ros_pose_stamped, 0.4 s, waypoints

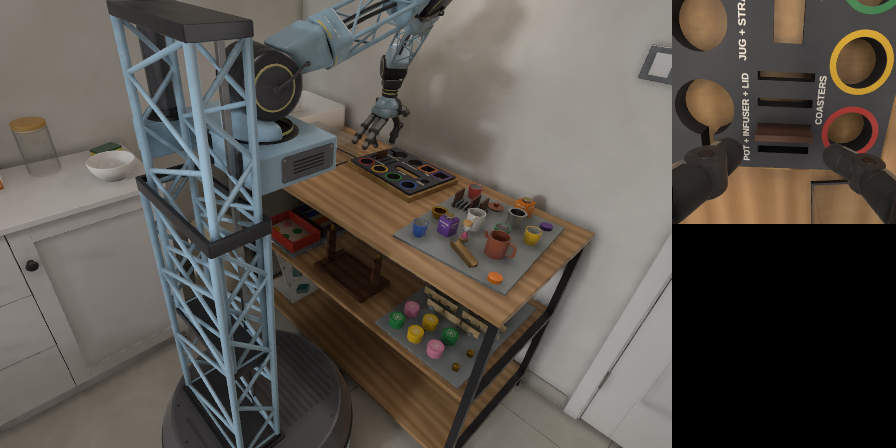R 789 251 886, 0 0 -100, -99 11 0, 62, tips 0 -44 176, 30 124 157, 0 41 178, -30 124 157. Base. Camera -413 -721 1499, 59 59 -55, 73 -68 5
pose: {position: {x: 0.7887, y: 0.2508, z: 0.8861}, orientation: {x: -0.666, y: 0.746, z: 0.001, w: 0.003}}
gripper: {position: 0.0619}
thumb: {thumb_x: 0.0000, thumb_y: -0.0441, thumb_z: 0.1757}
index: {index_x: 0.0303, index_y: 0.1243, index_z: 0.1570}
middle: {middle_x: 0.0000, middle_y: 0.0411, middle_z: 0.1780}
ring: {ring_x: -0.0303, ring_y: 0.1242, ring_z: 0.1570}
base: {forward: 0.0000, left: 0.0000, turn_left: 0.000}

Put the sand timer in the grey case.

pose: {position: {x: 0.7525, y: 0.1628, z: 0.9145}, orientation: {x: -0.669, y: 0.743, z: 0.001, w: 0.003}}
gripper: {position: 0.0476}
thumb: {thumb_x: 0.0000, thumb_y: -0.0362, thumb_z: 0.1758}
index: {index_x: 0.0303, index_y: 0.1240, index_z: 0.1572}
middle: {middle_x: 0.0000, middle_y: 0.0314, middle_z: 0.1770}
ring: {ring_x: -0.0303, ring_y: 0.1240, ring_z: 0.1572}
